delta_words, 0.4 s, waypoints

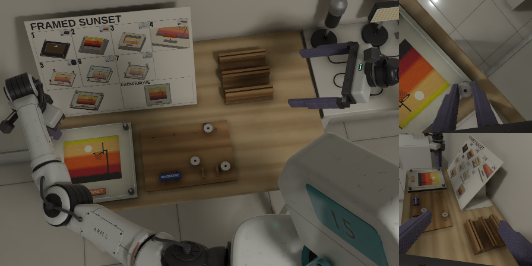R 239 1065 585, -81 54 22, 27 0 96, 128. L -408 1286 537, 0 100 0, -89 0 45, 24. Base. Camera 2131, 0 92 38, 100 0 0

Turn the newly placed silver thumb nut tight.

R right 0 L right 0 cw 48 close 3 B500500500
